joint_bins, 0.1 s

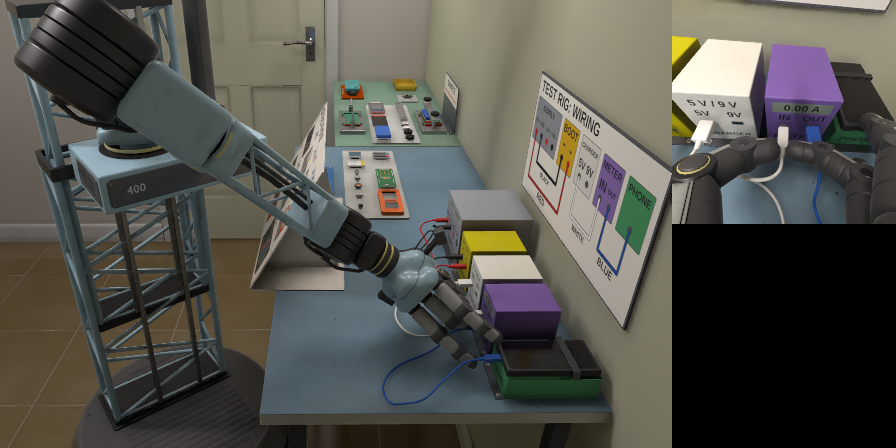R joints 25 66 51 125 -6 -32 29, 670 335 55, 51 65 -57, 80 -60 2, 5, tips 0 -16 158, 30 94 176, 0 12 160, -30 95 177. Torso joints 573. Base. Camera 1171 -339 683, -70 53 -49, 60 80 1

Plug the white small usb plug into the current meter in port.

126 127 127 128 131 126 128 0 128 128 128 128 128 128 128 128 128 128 128 128 128 128 128 128
